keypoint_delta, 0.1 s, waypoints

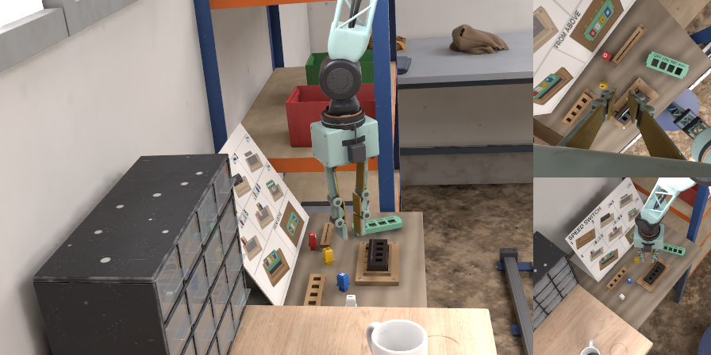R 111 718 1366, 0 100 -1, 93 0 38, 30. Camera 804, -4 39 92, 99 10 0

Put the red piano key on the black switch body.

R435510550532499471467499529
